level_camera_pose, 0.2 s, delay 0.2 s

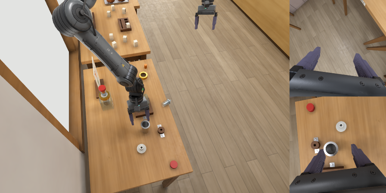R -14 815 393, 13 90 -42, -96 0 -29, 73. L 383 648 952, 7 89 -45, -86 28 43, 94. Base. Camera 944, 1 83 55, 100 -1 0
R496704348513590458404500471073 L596662488507589455414528543094 B500500500

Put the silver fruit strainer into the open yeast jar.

R503703350515590459406500466073
